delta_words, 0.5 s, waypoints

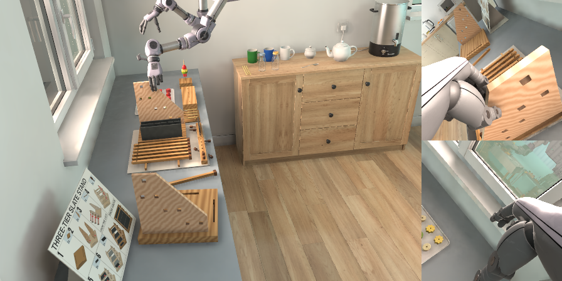R -439 687 2685, -8 100 -2, -90 -8 -43, 96, tips 15 -12 123, 26 105 124, 5 106 125, -16 106 122, -40 102 103. L -356 824 2025, 0 100 0, -9 0 100, 5, tips 14 -35 124, 21 -56 125, 5 -56 125, -11 -40 62, -27 -38 57. Base. Camera 1083, -3 50 87, 100 6 0

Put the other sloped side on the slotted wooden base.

R left 1 down 1 tipaway 0t500500500i500500500r500500500 L right 1 up 36 near 1 tipaway 0 close 5t507459477i498523489m500520488r500499494l500499496 B500500500
